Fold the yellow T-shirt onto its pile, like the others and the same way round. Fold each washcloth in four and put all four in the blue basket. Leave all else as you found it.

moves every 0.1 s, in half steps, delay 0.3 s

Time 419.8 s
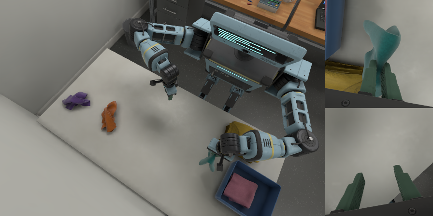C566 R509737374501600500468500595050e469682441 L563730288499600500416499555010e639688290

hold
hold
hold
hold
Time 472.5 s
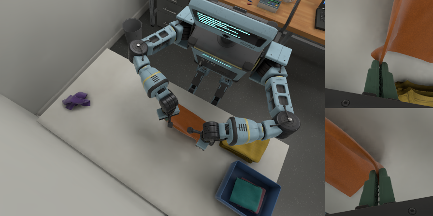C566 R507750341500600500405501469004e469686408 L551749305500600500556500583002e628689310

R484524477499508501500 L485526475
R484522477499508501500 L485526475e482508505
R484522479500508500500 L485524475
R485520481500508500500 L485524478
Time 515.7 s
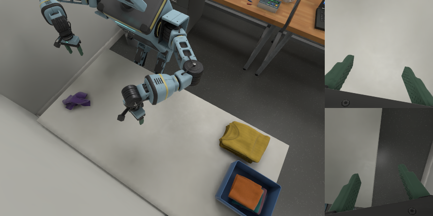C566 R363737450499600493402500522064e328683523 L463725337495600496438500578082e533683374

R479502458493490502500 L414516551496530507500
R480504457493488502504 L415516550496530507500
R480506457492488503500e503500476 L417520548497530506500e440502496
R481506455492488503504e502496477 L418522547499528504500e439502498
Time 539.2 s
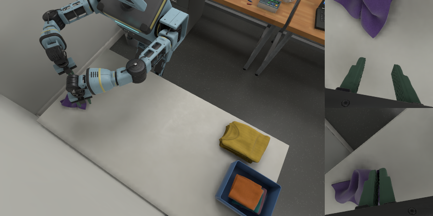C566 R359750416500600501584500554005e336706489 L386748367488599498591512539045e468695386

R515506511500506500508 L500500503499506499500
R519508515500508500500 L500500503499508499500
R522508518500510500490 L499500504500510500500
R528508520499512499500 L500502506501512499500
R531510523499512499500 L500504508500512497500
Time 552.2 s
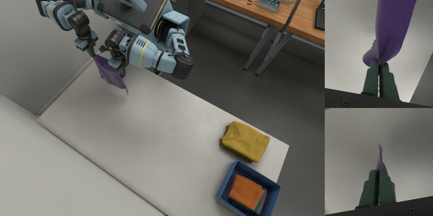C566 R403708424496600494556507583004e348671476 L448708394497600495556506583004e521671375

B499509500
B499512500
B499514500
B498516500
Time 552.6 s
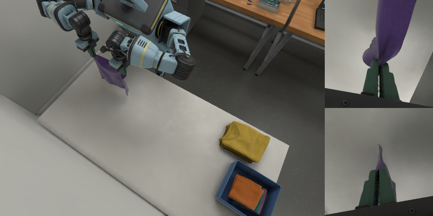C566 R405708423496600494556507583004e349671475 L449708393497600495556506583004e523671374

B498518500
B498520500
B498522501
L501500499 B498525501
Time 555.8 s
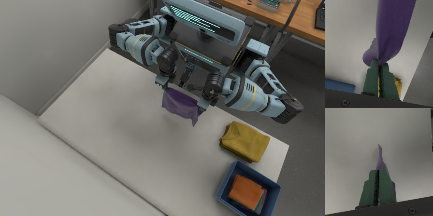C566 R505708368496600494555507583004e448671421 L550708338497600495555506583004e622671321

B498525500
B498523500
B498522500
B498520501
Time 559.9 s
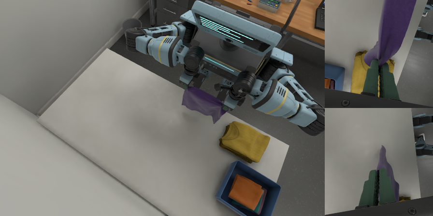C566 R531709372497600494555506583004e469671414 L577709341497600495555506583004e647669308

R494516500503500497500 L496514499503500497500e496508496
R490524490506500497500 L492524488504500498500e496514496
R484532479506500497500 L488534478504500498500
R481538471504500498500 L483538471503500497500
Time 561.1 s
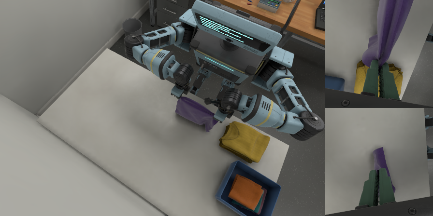C566 R523726364500600500556500583004e465683415 L570726332500600500556500583004e642678305

R476530467 L478530465
R476532467 L478532465
R479532467 L478532465
R479532467 L479530467
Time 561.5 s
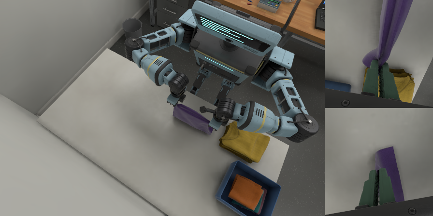C566 R517733356500600500556500583004e465686413 L565733324500600500556500583004e639682304

R478532468 L479530467
R478530468 L479532467
R478530468 L480532468
R479530470 L480530468
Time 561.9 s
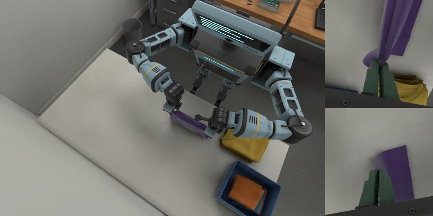C566 R513740349500600500556500583004e466690411 L560740317500600500556500583004e636686304

R479530470 L480528468e483512501
R478528471 L481528471e482506502
R479528472 L481528471
R481526471 L482528470
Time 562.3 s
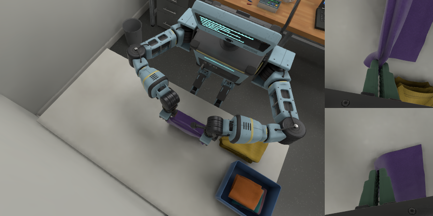C566 R508747342500600500556500583004e467694409 L555747310500600500556500583004e632690304

R482528472 L483528471
R481526474 L482526472
R482524475 L483524474
R482522475 L485522475
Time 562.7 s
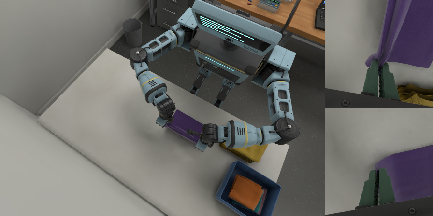C566 R504753336500600500556500583004e469697406 L551753304500600500556500583004e628693304

R482522475 L485522475
R484522477 L485522475
R485520478 L486520476
R485518481 L487518479
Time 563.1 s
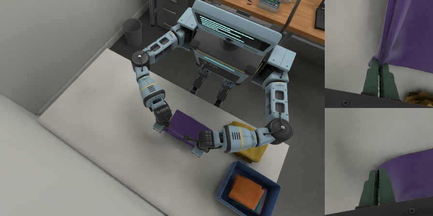C566 R500758330500600500556500583004e472700403 L547758299500600500556500583004e624696305

R491510489 L492510488
hold
L501498499
L501498499500498500500
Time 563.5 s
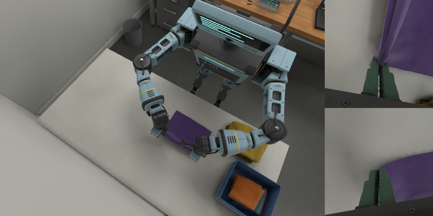C566 R497763326500600500556500583004e474702400 L544763294500600500556500583004e620699306

hold
R500498500500500500508 L501498499500500500508
R503490506 L504490504
R507482510500500500490 L507482510500498500490
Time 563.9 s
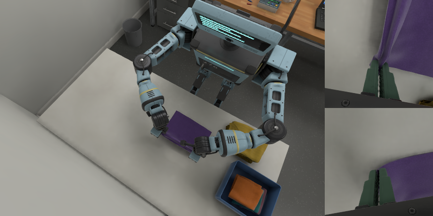C566 R497763326500600500556500583004e474703400 L544763294500600500556500583004e620699306

R510478512 L510478512
R513478515 L513478515
R516480518 L515480516e515484495
R518484522 L515484519e517482497
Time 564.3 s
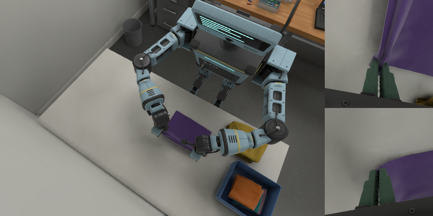C566 R498761327500600500556500583004e474702401 L545761295500600500555500583004e621698305

R521486525503500500500 L516486523
R522486526 L519488526
R524494530 L522494529
R525494532 L524492530
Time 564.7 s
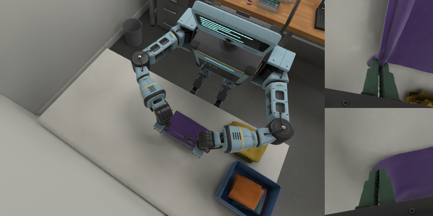C566 R502757331500600499556501583004e472700403 L548757299500600500555501583004e625695304

R525498532 L524496530
R525504532 L524502530
R525510532501502499500e491498513 L524510530
R524514533 L524514530
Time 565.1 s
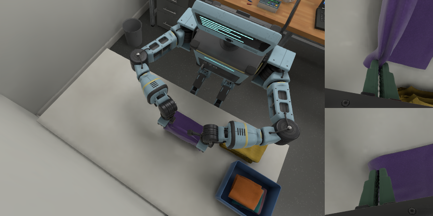C566 R507755338500600500556500583004e470699405 L553755306500600499555501583004e629694304

R524516530 L522518529
R522518529 L521520528
R519520526 L521520525e511502500
R516520523500500500500 L518520522
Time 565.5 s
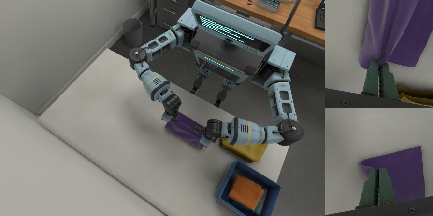C566 R512757345500600500557500582004e468699408 L558757312500600500555501583004e634695303

R516522521 L515520519
R515524519 L515524519
R513524518 L515524516
R512522517 L512524514
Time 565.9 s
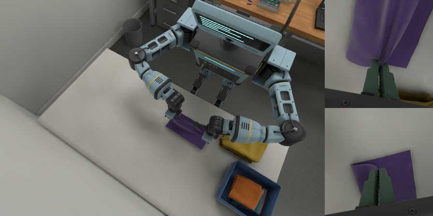C566 R516762350500600500557500582004e467701410 L562762317500600500555500583004e637696303

R509522514 L509522511
R506520511 L507518510
R504512507 L504510507
L503504503
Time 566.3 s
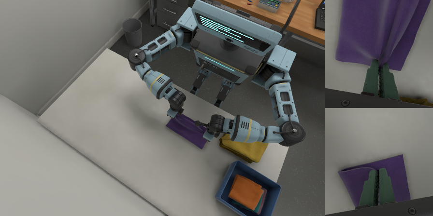C566 R519767354500600500557500582004e467704410 L565767321500600500555500583004e639699303

hold
hold
R504498507500500500512 L503500506501502499511
R509498511500502500528 L508500512501502499527
R510498515 L510498515
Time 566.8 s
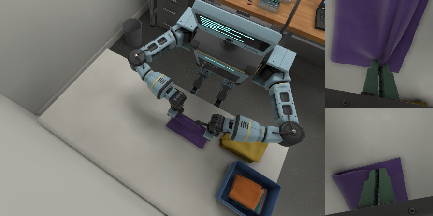C566 R520769355500600500557500582004e466706411 L566769322500600500555500583004e639700303

R510498515500500500516 L510496515500500500515
R509498514 L509496514
R509498514 L509498514
R509496514 L508498512
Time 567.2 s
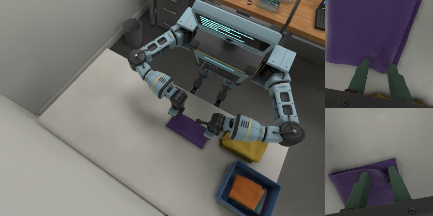C566 R522769357500600500558500582032e466706411 L567769324500600500556500583031e640700303

R509494514 L509496514
R508492515 L512492514
R509488519500500500503 L513486515500500500503
R509470519 L512470517e510478498
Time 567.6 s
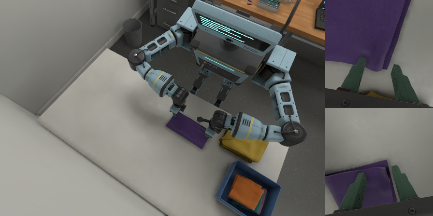C566 R524768360500600500558500582044e466706412 L569768327500600500556500583044e641700303

R505452518500498500504e493470507 L509452517500498500503e504468498
R493436516501488499500e491458513 L499434513500488500500e497464500
R486430512501480499500 L490430510500480500500e490464502
R489456509500484500500 L492456506501484499500
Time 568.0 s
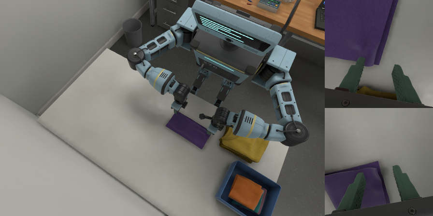C566 R525764364500600500558500582047e465704413 L572764330500600500556500583047e643698303

R497486503
L499500499
hold
L500500500
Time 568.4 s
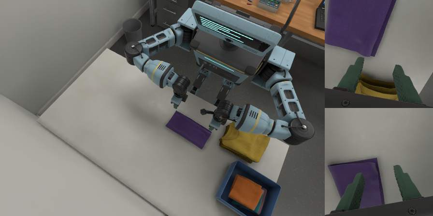C566 R524752367500600500549500587050e463697416 L571752333500600500547500588050e642691303

hold
R497500500 L497500497500498500500
R497498500500498500500 L491500495500492500500
R496498502500496500500 L484500493500486500500
R496498504500496500500 L481500494500484500500
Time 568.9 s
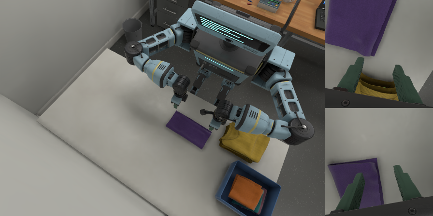C566 R524752367500600500548500588050e463697416 L571752333500600501547499588050e642691303

R495498506500494500500 L480502492500482500503
R492496506500494500500 L478502491499478501500
R492496506501494501500 L476500491497476500500
R490496507501492501500 L473500491499474499500
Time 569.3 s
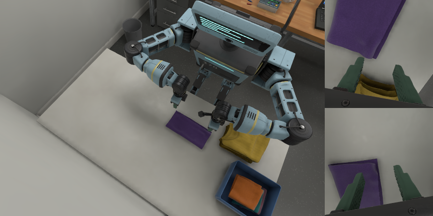C566 R523751368500600500547500589050e462696417 L568752331500600501539499592050e640691303

R488494510500492500500 L471502490500472500500
R483492512500492500500 L471502490500470500500
R483492512500492500500 L471502493500468500503e475492504
R482492513501492499500 L472502495499468501500e475496504
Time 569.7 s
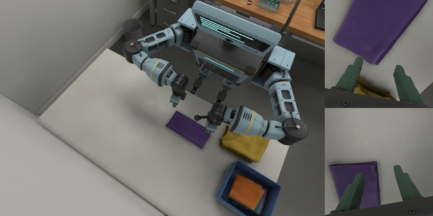C566 R521750369499600500542500591050e462696418 L563752329500600500522500598053e635692303

R481490515501490499500 L472502495499466501500e475502504
R478490518500490500500 L472504495500464500500e475504504
R478488518500490500500 L472504498500464500500e473500505
R475488518500490500500 L475506501500466500500e476500505
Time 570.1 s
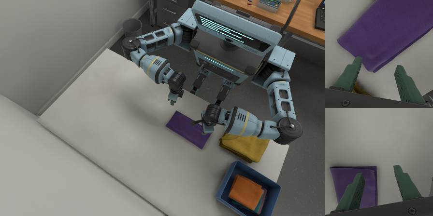C566 R517749372500600500536500593050e459695423 L556752328500600500498500600056e629691304

R474488519500490500500 L477504504499466501504
R475490521500490500500 L479504505499464501500
R475488521500488500500 L479508508500464500500
R472486521500482500500 L479510511500466500500
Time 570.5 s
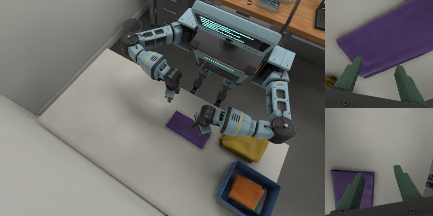C566 R512746376500600500528500596050e457694430 L550753327500600500471500596056e624692305

R468484522500478500500 L482514513500468500500
R466484525500476500500 L481520515500468500500
R466484525501476501500 L482526513500470500500
R467486524501478501500 L483528512500472500500e480508506
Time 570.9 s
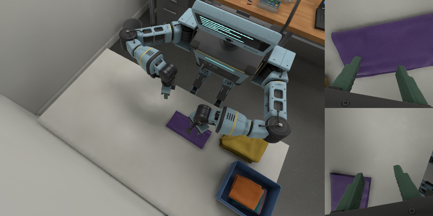C566 R507743380500600500518500598050e455694438 L546755329500600500446500584060e619693306

R471486522500478500500 L488530508500474500500
R475488521500480500500 L492530506500476500500
R479490516500482500500 L496532504500480500500
R483490512500482500500 L497530503499488501500
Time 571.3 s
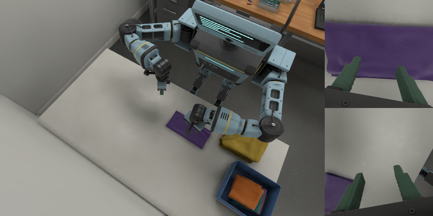C566 R499740386500600500500500600050e453693448 L542760332500600500428500570060e614695307

R486492509500484500500 L500530500
R490494507500486500500 L500530500500498500500
R495496506500490500500 L500522500
R497498503 L500510500
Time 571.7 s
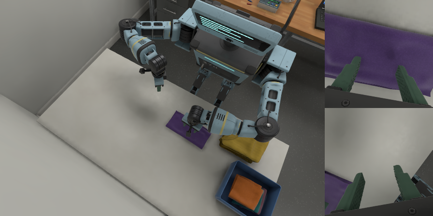C566 R494737389500600500485500599050e453693454 L541767333500600500419500558060e612699308

hold
hold
hold
L500504500
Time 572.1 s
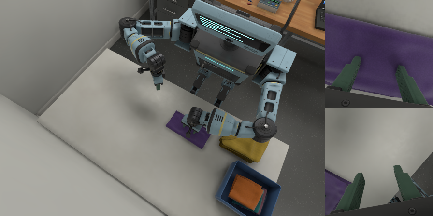C566 R493737391500600500478500598050e453693456 L541771333500600500418500558060e612701308

L500508500
L500510500
L500508500
L500508500
L500510500
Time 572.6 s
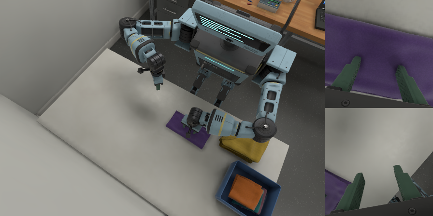C566 R493737391500600500478500598050e453693456 L541773333500600500418500558060e612702308

hold
L500508500500500500493
hold
hold
hold
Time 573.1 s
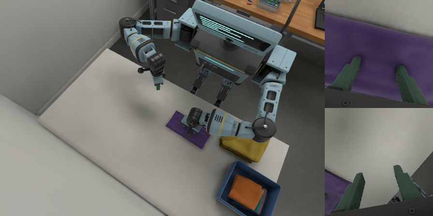C566 R493736391500600500478500598050e453693456 L541773333500600500418500558060e612703308

L503510500500502500495
hold
L503508500501500499495
hold
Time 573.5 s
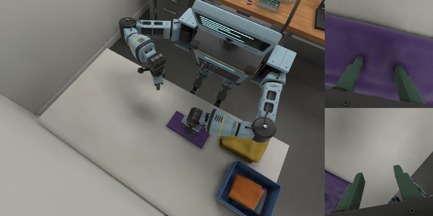C566 R493737391500600500478500598050e453693456 L540773333499600500418500558053e612703308

L500510500500500500494
hold
L503508500500500497495
hold
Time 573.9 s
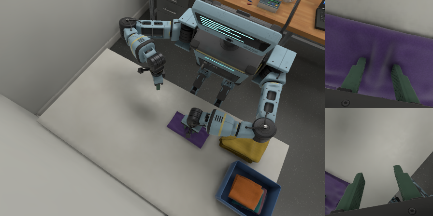C566 R493737391500600500478500598050e453693456 L540773333499600500419500558044e612703308

L500510500500500500495
hold
L503508500500500500493
hold
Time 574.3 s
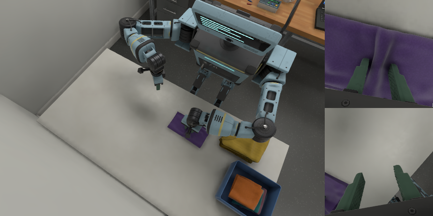C566 R493737391500600500478500598050e453693456 L540773333500600500419500558034e612703308

L501510499501500499495
hold
L503508500500498500494
hold
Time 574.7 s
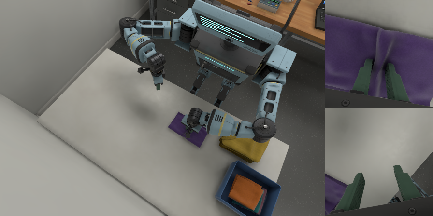C566 R493737391500600500478500598050e453693456 L540773333499600499419500558023e612703308

L501510501499500499495
hold
L503510500501500499494
L503508500501500499494
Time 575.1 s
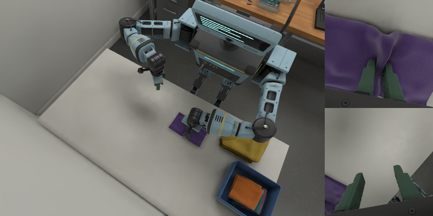C566 R493737391500600500478500598050e453693456 L540773333499600500418499558014e612703308

hold
L500510500
hold
hold
